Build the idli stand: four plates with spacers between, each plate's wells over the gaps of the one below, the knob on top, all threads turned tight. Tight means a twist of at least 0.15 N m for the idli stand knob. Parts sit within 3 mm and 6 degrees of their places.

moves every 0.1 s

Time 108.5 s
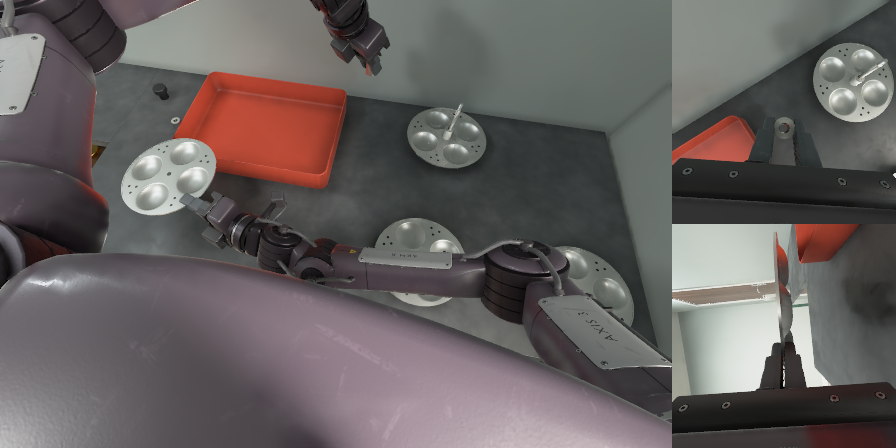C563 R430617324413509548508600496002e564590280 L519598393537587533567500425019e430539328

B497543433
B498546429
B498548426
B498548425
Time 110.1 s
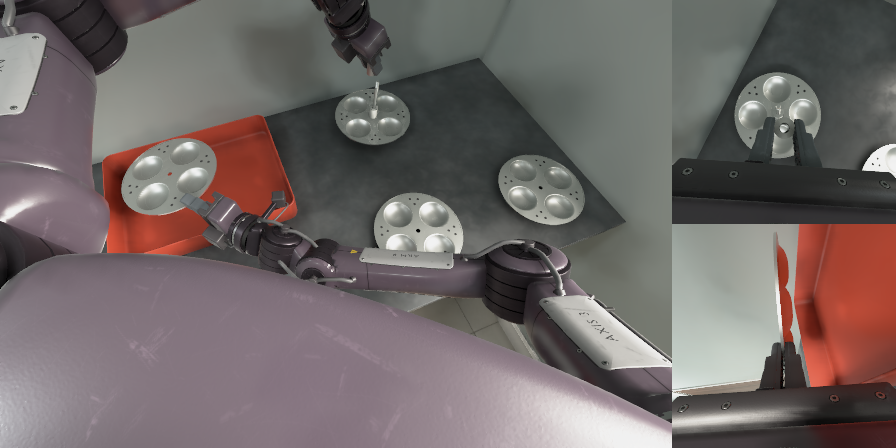C563 R430617324413509548508600496002e563590279 L519598393537587533567500425019e431539330

hold
R509496501501503500500
R521492503501506501500
R536489506501510501500
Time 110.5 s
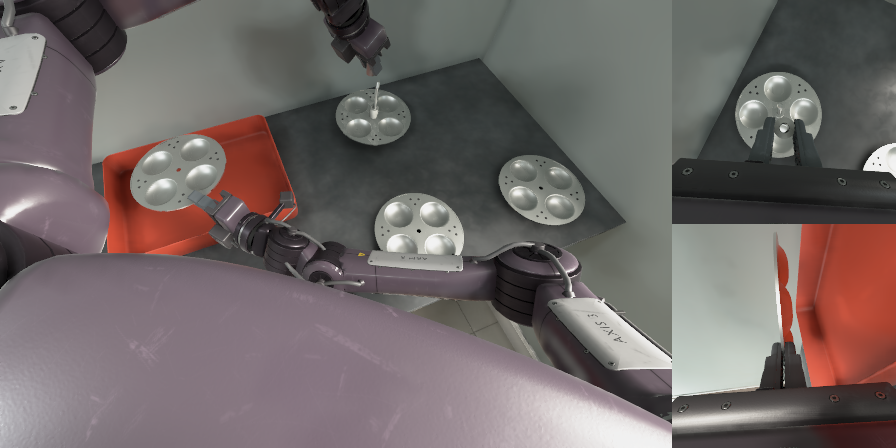C563 R437615325416509553507600496002e567591278 L519598393537587533566500425019e431539330

R549487509501514501500
R558488511501516501500e536499489
R563490512502517501500e535499487
R564491512502518501500e533500484
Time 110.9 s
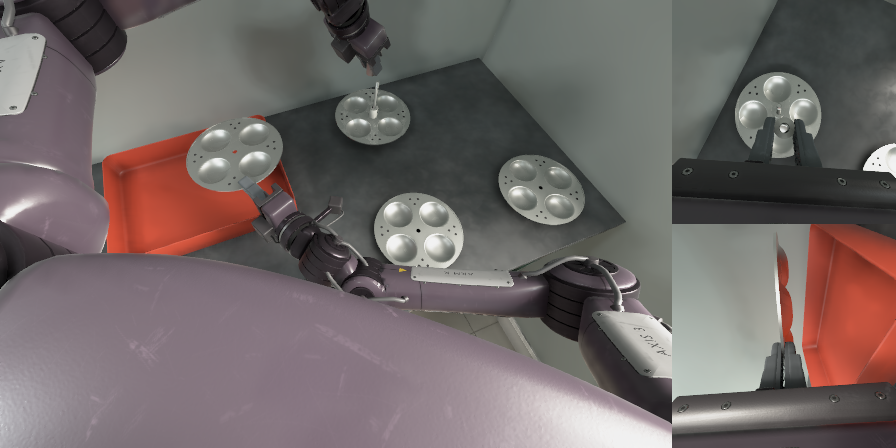C563 R462610331432507573506600495002e582591273 L519598393537587533567500425019e431539330

R565492511502519501500e530501482
R566494511502519501500
R565495511502518501500
R566495511502518501500
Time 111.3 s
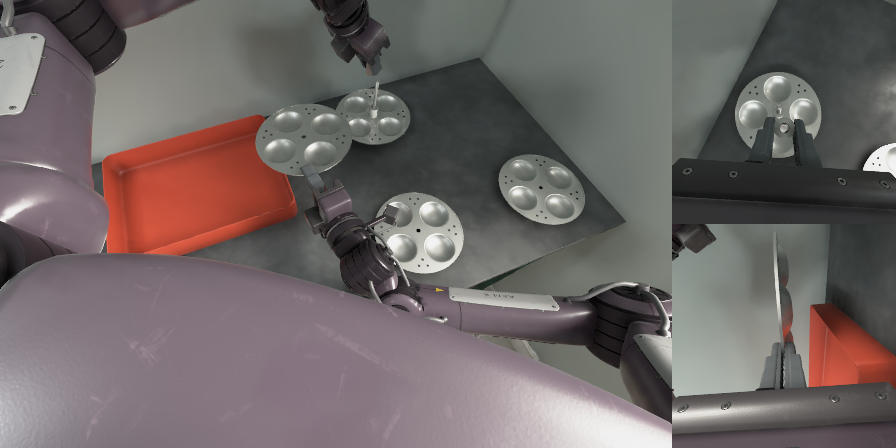C563 R491607337454505589503600496002e594591265 L519598393537587533567500425019e431539330

R566496511502518500500e521497482
R567497510502518500500e519495484
R567497510502519501500e516496484
R567498510502519501500e514497485
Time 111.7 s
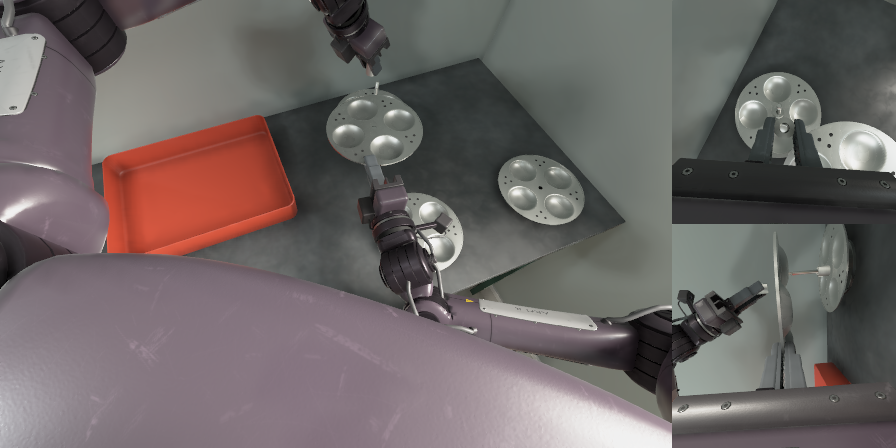C563 R520607342481504598501600497002e603590257 L519598393537587533567500425019e431539330

R566498509503518501500e513497486
R564497508503518501500e511499484
R560498508502517500500e507504480
R548499506501513500500e504506480
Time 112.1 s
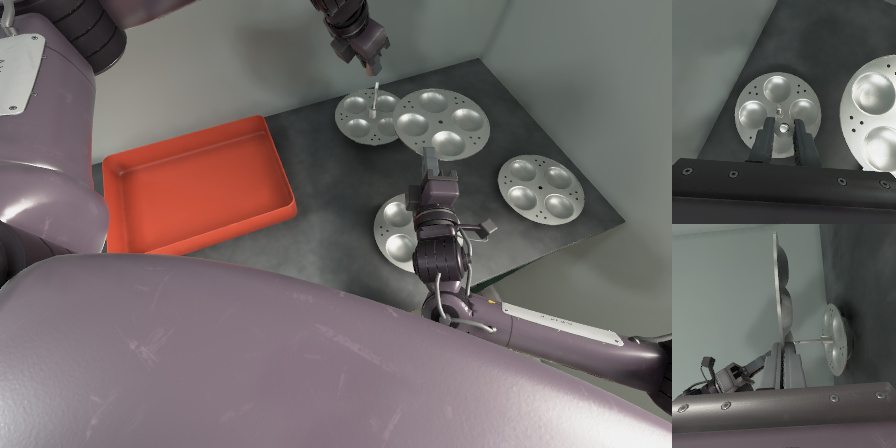C563 R547606347506501600500600499002e608589249 L519598393537587533567500425019e431539330

R534499503501509500500e502506485 L501499498
R517499501501505500500e499504493 L507498495
R506499500501502500500 L515497492
L527497487
